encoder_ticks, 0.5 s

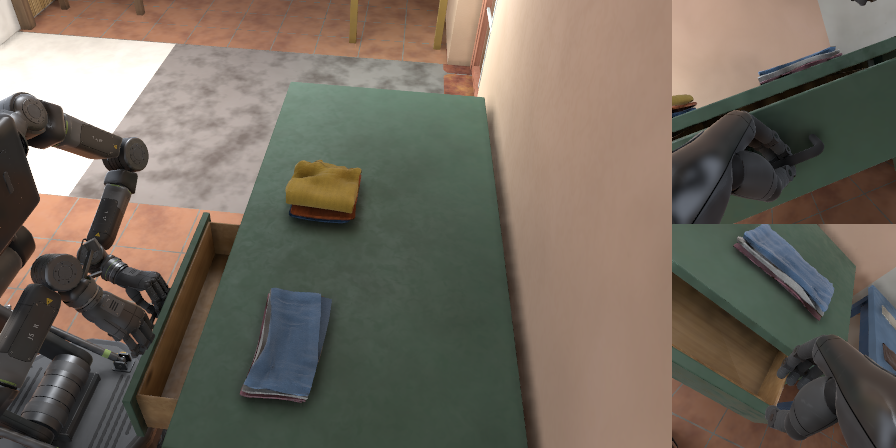R joints 50 43 -54 136 37 -104 68, 383 -148 874, -9 -1 -100, 100 0 -9, 34, tips 15 22 124, 21 72 125, 4 71 125, -12 72 121, -28 73 109. L joints 32 41 -103 112 -62 -70 127, 335 57 692, 54 -39 -74, -81 -1 -59, 0, tips 16 -43 122, 21 -55 125, 5 -47 122, -13 -49 122, -28 -52 109. Torso joints 255. Base. Camera 872 -815 1878, -7 73 -68, 99 12 2
2621,2536,1429,3592,2467,868,2819,34,15,22,124,21,72,125,4,71,125,-12,72,121,-28,73,109,2415,2509,878,3321,1347,1249,3497,0,16,-43,122,21,-55,125,5,-47,122,-13,-49,122,-28,-52,109,255,0,0,2048

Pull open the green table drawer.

2620,2536,1429,3593,2466,868,2819,35,15,23,124,20,72,125,3,71,125,-12,72,121,-28,74,110,2391,2514,870,3341,1327,1229,3488,0,21,-80,98,19,-30,112,4,-42,119,-13,-49,122,-27,-49,108,256,0,0,2048
